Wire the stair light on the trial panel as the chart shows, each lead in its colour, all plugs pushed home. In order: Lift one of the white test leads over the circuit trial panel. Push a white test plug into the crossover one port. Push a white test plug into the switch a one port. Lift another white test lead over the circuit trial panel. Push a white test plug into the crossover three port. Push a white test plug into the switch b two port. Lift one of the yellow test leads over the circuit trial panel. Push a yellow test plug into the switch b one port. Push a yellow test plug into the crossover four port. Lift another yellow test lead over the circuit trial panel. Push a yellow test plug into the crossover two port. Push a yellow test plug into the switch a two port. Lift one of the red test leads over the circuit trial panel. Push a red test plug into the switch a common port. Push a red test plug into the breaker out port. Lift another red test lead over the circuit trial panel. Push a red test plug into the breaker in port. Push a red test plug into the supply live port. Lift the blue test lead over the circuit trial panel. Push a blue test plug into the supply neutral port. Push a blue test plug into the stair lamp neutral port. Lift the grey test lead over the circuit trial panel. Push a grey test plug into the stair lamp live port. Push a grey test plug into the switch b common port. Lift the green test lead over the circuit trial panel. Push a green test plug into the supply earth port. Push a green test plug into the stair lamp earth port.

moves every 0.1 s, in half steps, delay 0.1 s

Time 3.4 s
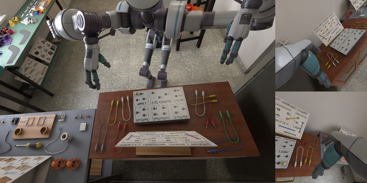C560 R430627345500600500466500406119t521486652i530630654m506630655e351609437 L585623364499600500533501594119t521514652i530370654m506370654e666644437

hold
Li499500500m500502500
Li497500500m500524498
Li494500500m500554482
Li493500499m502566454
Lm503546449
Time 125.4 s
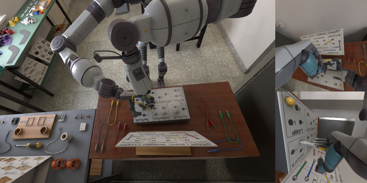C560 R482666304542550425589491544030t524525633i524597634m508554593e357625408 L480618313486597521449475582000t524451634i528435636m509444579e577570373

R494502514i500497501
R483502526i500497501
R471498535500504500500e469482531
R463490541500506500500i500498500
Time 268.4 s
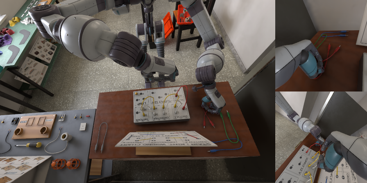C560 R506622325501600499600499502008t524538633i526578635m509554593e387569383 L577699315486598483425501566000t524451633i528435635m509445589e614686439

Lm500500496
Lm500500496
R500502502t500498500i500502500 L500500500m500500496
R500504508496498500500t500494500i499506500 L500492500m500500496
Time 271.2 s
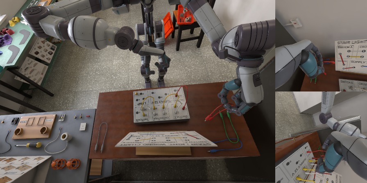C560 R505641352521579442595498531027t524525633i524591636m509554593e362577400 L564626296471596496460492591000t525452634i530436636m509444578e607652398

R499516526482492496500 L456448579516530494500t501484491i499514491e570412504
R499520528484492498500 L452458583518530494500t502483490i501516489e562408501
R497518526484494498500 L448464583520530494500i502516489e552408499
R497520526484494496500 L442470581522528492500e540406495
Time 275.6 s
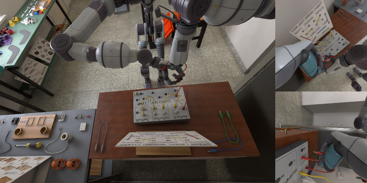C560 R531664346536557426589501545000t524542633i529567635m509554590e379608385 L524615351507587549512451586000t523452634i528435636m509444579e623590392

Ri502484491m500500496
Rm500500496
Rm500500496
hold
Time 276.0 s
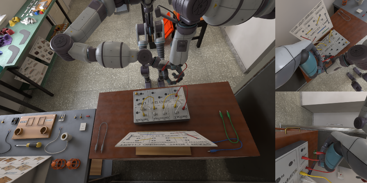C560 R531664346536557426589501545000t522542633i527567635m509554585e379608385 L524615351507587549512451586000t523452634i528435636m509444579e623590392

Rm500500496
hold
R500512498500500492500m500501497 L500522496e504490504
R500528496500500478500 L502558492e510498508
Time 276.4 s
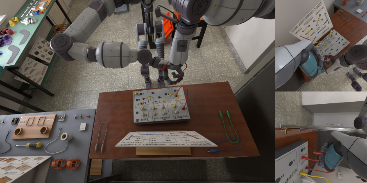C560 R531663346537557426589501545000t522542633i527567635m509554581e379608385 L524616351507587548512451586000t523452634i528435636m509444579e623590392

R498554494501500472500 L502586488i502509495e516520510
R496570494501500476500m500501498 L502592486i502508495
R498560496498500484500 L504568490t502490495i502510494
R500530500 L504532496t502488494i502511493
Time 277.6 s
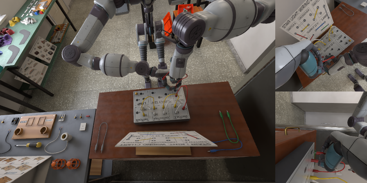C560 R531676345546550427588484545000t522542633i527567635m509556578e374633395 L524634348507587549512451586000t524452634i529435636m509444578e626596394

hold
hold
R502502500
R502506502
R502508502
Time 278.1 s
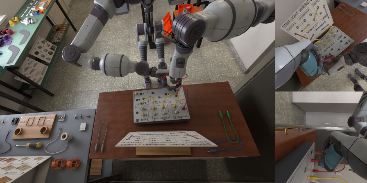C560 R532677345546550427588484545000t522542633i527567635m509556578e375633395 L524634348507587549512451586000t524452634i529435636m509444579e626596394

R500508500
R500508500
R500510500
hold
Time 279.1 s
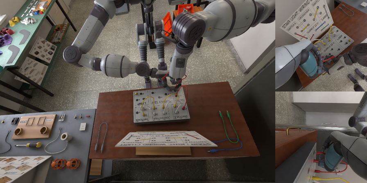C560 R532679345546550427588484545000t522542633i527567635m509556578e375635395 L524634348507587549512451586000t524452634i529435636m509444579e626596394

hold
hold
R500506500502500498500
R498514500504500496500
R498518500504494496500
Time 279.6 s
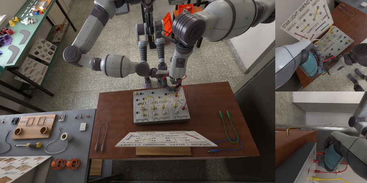C560 R532679345547550427588484545000t522542633i527567635m509556578e375636395 L524634348507587549512451586000t524452634i529435636m509444579e626596394

R498520498502488496500
R498518496502478496500
R496520496504474498500
R496520494502490498500
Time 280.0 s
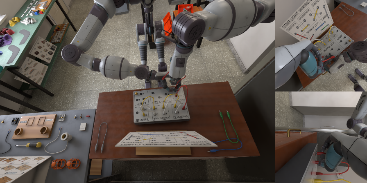C560 R532681345554549432583480552000t520543632i527567635m509556578e375629393 L524634348507587548512451586000t524452634i529435636m509444579e626596394

R498522494502510500500
R498522498502522500500
R498512498500524500500
R498512498500516500500
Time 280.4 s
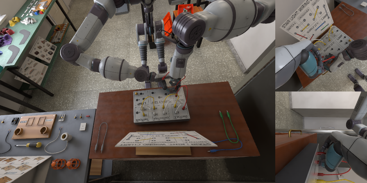C560 R532683345554550432584479550000t519543632i527567635m509556578e375632394 L524634348506587549512451586000t524452634i529435636m509444579e626596394

hold
hold
hold
R498504500t505512495i502488493
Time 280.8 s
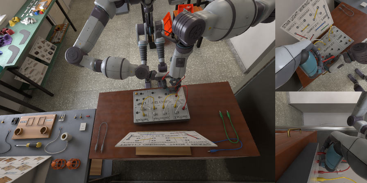C560 R532683345549550429587478545000t519543632i527567635m509556578e375639397 L524634348506587548512451586000t524452634i529435636m509444579e626596394

R500498502500500500500t502504499i501495498
R500498502t500499500i500499500
R498496506500500500500i500501500
R486488522t500500499
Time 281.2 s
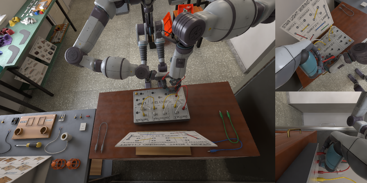C560 R532683345549550429587478545000t519542633i527568636m509556578e374639397 L524634347507587549512451586000t524452634i529435636m509444579e626596394

R473476541t500500499i500501499
R461460559500500502500t501498499i500503499 L502500498
R456446571500500504500t503494501i499510500m500499506 L504500496
R460442581500500512500t503491502i498512500m500499507 L506498492
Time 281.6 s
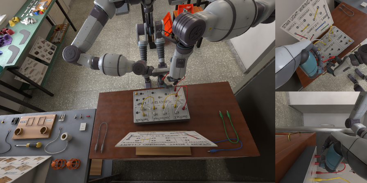C560 R527678353549550429587479545002t519541632i527570635m509556578e368638402 L524634347506587549512451586000t524452634i529435636m509444579e626596394

R468444587500498518500t503490501i498512500m500501509 L508498488
R470440579499498526500t502489501i498511500m500500508 L510498486
R469436563499500534500t501489504i499510500m499500507e493404474 L512500486
R467430533499500538500t501493503e503400466 L508500488
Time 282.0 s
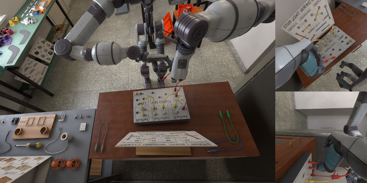C560 R519666370543555428589489545021t523529633i525585635m509555588e361627405 L526634345506587549512451586000t524452634i529435636m509444579e626596394

R466428503501498540500t501498500m500500502e509392464 L506500492
R469430467501498540500t501501497
R471432439501500538500t500502498
R476442417501500532500
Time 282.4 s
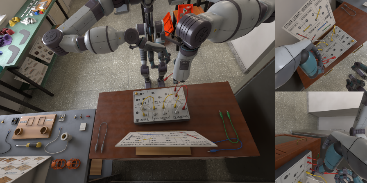C560 R511652371528563428588513546029t524523635i525591635m509555593e362605398 L527634344507587549512451586000t524452634i529435636m509444579e626596394

R482450410501500526500
R488462422500500520500
R491474444500500514500
R495488470500500508500e510478492
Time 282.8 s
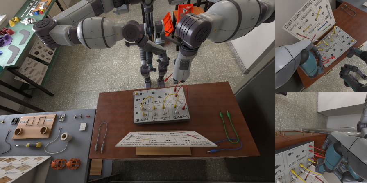C560 R507642355516567428584530546028t524525634i525591635m509555593e367589394 L527634344507587549512451586000t524452634i529435636m509444579e626596394

Re508484496 L500500500
hold
R500498500
hold
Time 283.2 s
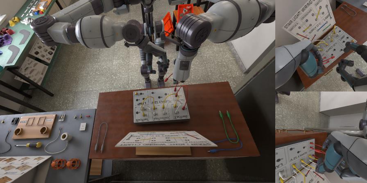C560 R506640351514568428582532546028t524525634i525591635m509555593e368585393 L527634344507587549512451586000t524452634i529435636m509444579e626596394

hold
hold
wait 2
R492496498500494500500
R482490498500486500500
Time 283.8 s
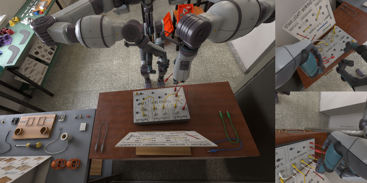C560 R506640351514567428582532546028t524525634i525591635m509555593e368585393 L527634343507587549512451586000t524452634i529435636m509444579e626596394

R472484495500476500500
R468480497500470500500
R466478495500470500500
R468480495500470500500
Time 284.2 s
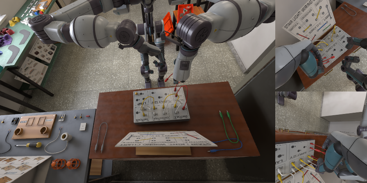C560 R501637351525567430575533558028t524525634i525591635m509555593e363585398 L527634343506587549512451586000t524452634i529435636m509444579e626596394

R476484493500476500500
R484490496502484500500
R492494498500492500500
R498498500500496500500
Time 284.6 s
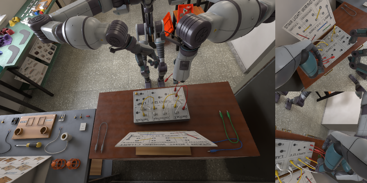C560 R497634350537567435564533570028t524525634i525591635m509555593e358587402 L527634343506587549512451586000t524452634i529435636m509444579e626596394

R500500500
hold
R502502500500502500500i500498500e500494500
R512512500502508498500t500504500i500495500e510492492
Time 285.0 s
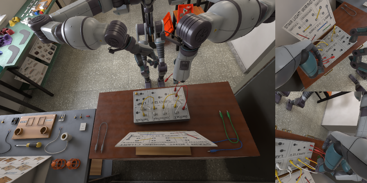C560 R496633350538567436562533571028t524525634i525591635m509555593e358588402 L527634344506587549512451586000t524452634i529435636m509444579e626596394

R526524499502514498500i500495500
R542538497502520496500t501505500i501495500
R552546497502526494500t500504500i501495500
R554550497502528494500i501495500
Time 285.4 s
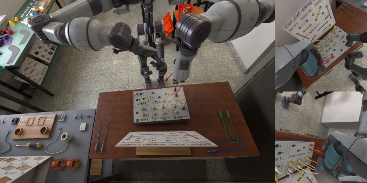C560 R501638349533567434569531565021t524528634i525586635m509555593e361587399 L527634344507587549512451586000t524452634i529435636m509444579e626596394

R554550497500528494500t500503500i501495500
R552546491500526494500t500503499i500495500
R548540483500522494500t500503499i500495500e549524461
R535528475500514496500t500503500i500495500
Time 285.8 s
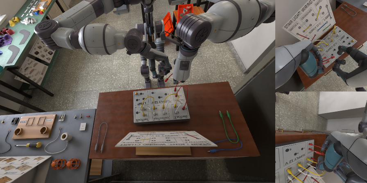C560 R512648348522567429582527551014t524533634i526579635m509555593e371591390 L527634343507587549512451586000t524452634i529435636m509444579e626596394

R521516472t500503500i501495500
R508506482500500500500t500504500i501495500
Rt500504500i501495500
Rt500504500i501495500
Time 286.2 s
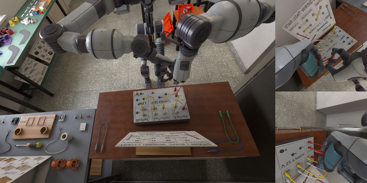C560 R517652343518567428585526546007t524537633i527573636m509555593e376594386 L527634343507587549512451586000t524452634i529435636m509444579e626596394

Rt500504500i500495500
Rt500501500i500495500
Rt501506497i501494497m500500499
Rt501512494i502489493m500499496
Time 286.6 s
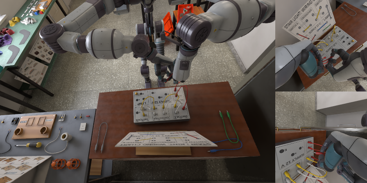C560 R517652343519567428585526546001t524540634i527568636m509555593e376593386 L527634344507587549512451586000t524452634i529435636m509444579e626596394

Rt502518492i503485490
Rt502518492i503485491m500500496
Rm500500496
Rm500500496
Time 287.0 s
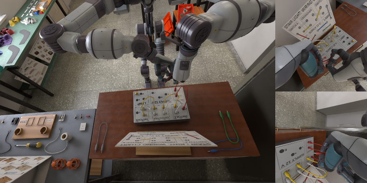C560 R517652343519567428585526546000t523542633i528567635m509554588e376593386 L527634343507587549512451586000t524452634i529435636m509444579e626596394

Rm500500496
hold
Rm500500496
hold
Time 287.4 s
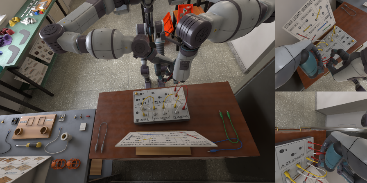C560 R517652343519567428585526546000t523542633i528567635m509554583e376594386 L527634343506587549512451586000t524452634i529435636m509444579e626596394

Rm500501497
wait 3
Lt501493496i500506496m500500501
Lt501500498i499498498m500501506
Lt500507499i498490499m500502510
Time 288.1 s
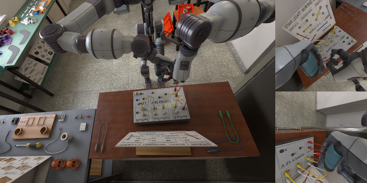C560 R517652343519567428585526546000t523542633i528567635m509555580e376594386 L527634343506587549512451586000t524452634i528435636m509444579e626596394

Lt501509500i498487500m500500508
Lt500509501m499500508
Lt500504500
hold
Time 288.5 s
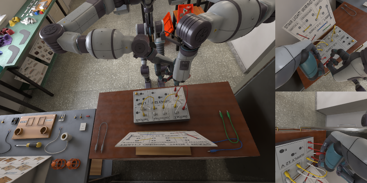C560 R517652343519567428585526546000t523542633i528567635m509555580e376593386 L527634343506587549512451586005t524460633i526423635m509445590e626596394

Lm500500501
hold
L500502500
R500506500500500496500 L500490500
R498514498500500486500 L500470500
R496526494501502476500 L510448500
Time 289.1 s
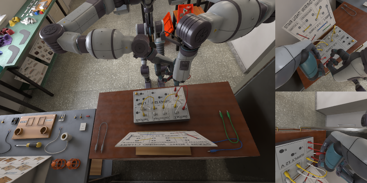C560 R517652343519567428585525546000t523542633i528567635m509555580e376594386 L527634344506587549512451586007t524462633i526421635m508446593e626596394

R494534492499502468500 L528438501e514468512
R494540492499502464500 L552444501e527472525
R496542492497500462500 L574464502e541484537
R496542490497500462500 L588478502e551494547
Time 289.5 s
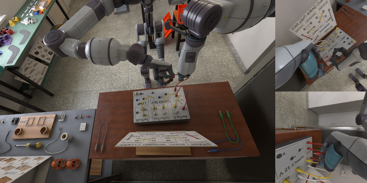C560 R516659342531563428589507545000t523542633i528567635m509555580e369607392 L533622344507587548512451587007t524462633i526421635m508446593e629590397

R496546490497502462500 L590484502
R496548492499502466500 L578486502
R496556496499500476500 L558490501
R496548496498500486500 L534494501
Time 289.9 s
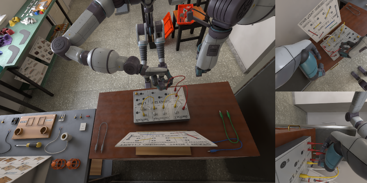C560 R517667340545553428589485544000t523542633i529567635m509555580e363623401 L550618344506587548512451587007t524462633i526421635m508446593e639590406

R498540500498500494500 L514498500
R500524500
R502510500
L500500500
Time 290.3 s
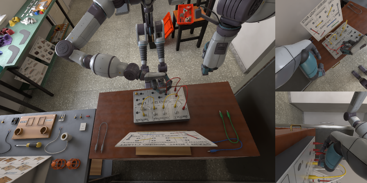C560 R516675340548549427587480544000t523542633i529567635m509555580e363630403 L555618345506587548512451586007t524462633i526421635m508446593e641590409

R500500500
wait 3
L500500502
hold
hold
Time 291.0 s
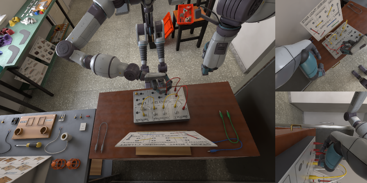C560 R516676340548549427587480544000t523542633i529567635m509555580e363630403 L555618345507587548512451586007t524462633i526421635m508446593e641590409

hold
R500504500
R500506500
R500510500
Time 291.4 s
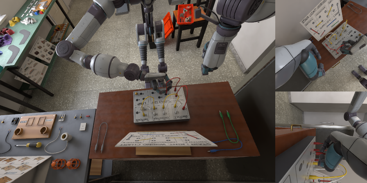C560 R516676340548549427587480544000t523542633i529567635m509555580e363630403 L555618345507587548512451586007t524462633i526421635m508446593e641590409

R500510500
R500512500
R500510498
hold
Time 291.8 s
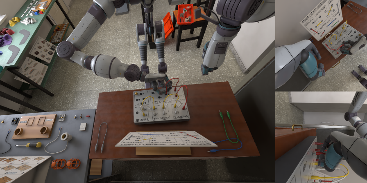C560 R516678340548549427587480544000t523542633i529567635m509555580e364632404 L555618345507587548512451586007t524462633i526421635m508446593e641590409

R500502500
hold
hold
hold
R498508500
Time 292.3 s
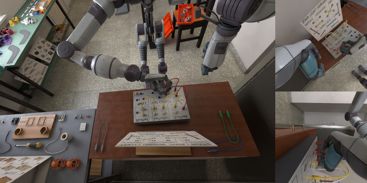C560 R516679340548549427587480544000t522542633i529567635m509555580e364632404 L555618345507587548512451586007t524462633i526421635m508446593e641590409

R498516500500498498500
R500520500502494496500
R498520498502490496500
R498518496502486496500 L502500498
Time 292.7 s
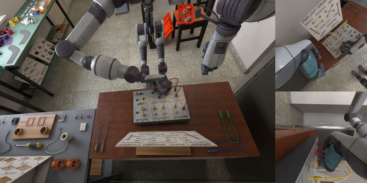C560 R516680340551548429586478547000t521542633i529567635m509555580e364629402 L555617345507587548512451586007t524462633i526421635m508446593e641590409

R496518494502484498500
R496518494502482500500
R496520494504490500500
R498518496504504500500
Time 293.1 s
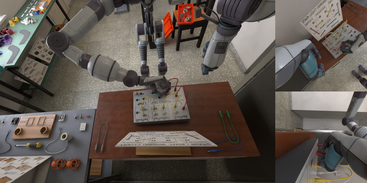C560 R516681340560547435580476556000t521543632i528567635m509555580e368609393 L555617345507587548512451586007t524462633i526421635m508446593e641590409

R498516498502516500500
R498516498500518500500t507516493m500501499
R498516498500516500500t505516493
R498516496500512500500
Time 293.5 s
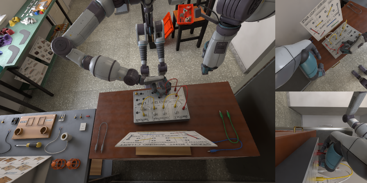C560 R516682340554548431584475548000t520543632i529567634m509556579e366620397 L555617345507587548512451586007t524462633i526421635m508446593e641590409

R496516496
R496516496498504500500
hold
hold
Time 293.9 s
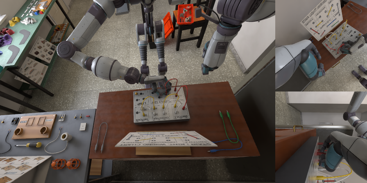C560 R516682340550548429586475544000t519543632i529566634m509556579e364632403 L555617345506587548512451586007t524462633i526421635m508446593e641590409

hold
R498506498t504509496i501491495 L492516492492502500500t500503500i499497500
R500500500500500500500t501502499i500498499 L482534488482504500500
R500500500t500499500i501500500 L474554483472506501500i500497500
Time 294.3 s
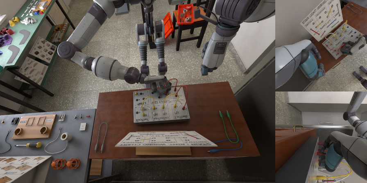C560 R516682340550548428586475544000t519543632i528567635m509556579e364633404 L554620344507589545513454588009t524463633i526420635m508446593e641590409

R498498502i501500500 L474564481466508503500t500502501i500499500e518526520
R488490518i500501500 L491576470464504503500e523534529
R477480534t500499499 L509582458466498505500t500501500e527540535
R465466549t500496499i499503499 L527586449472494509500e527544539
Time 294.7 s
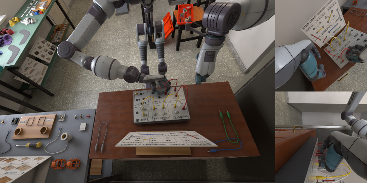C560 R514681342550548428586475544000t519542632i529569635m509556579e362633406 L551633337507597524516475596013t524465634i526418635m508446593e644596412

R459458559t502493501i498510500m500499506 L539584445476490509500
R455452563t504491501i498513500m500500507 L549578439478486510500
R457456563t504490501i498514501m500500507 L553576439482486510500
R465466551t502489500i498512500m500500507 L555574435484484510500
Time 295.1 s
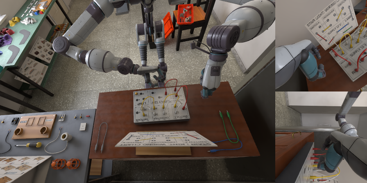C560 R505672354550548428586476544014t522533633i527580635m509556585e353631416 L558650325500600509510492599013t524465633i526418635m508446593e649605419

R477478536t501491503i498510500m500499506 L555572433486482510500
R490490518t501495501m500499505 L554570427488480510500e502528508
Rt501499500 L548566419488478510500e494526496
R500500500t501501499 L540560413490474510500e482530482
